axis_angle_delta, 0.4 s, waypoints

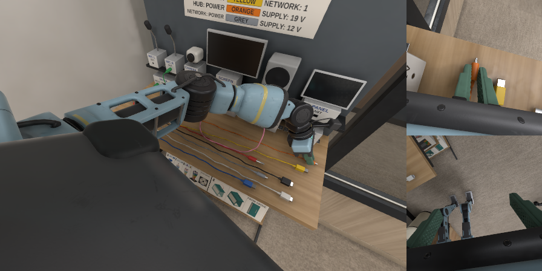R 433 -276 306, 0 0 -100, 0 -100 0, 110. L 655 -1 18, 16 -56 -82, -96 -27 0, 11. Base. Head 44 50. Camera 174 54 512, 46 45 -77, 70 -71 0

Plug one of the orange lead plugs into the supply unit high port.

right position: 0.0 0.0 0.0
left position: -3.0 -2.1 12.6; rotation: 0.03 0.00 1.00 24.9; gripper: 0.0
base: 0.0 0.0 0.0
head: -0.1 0.0
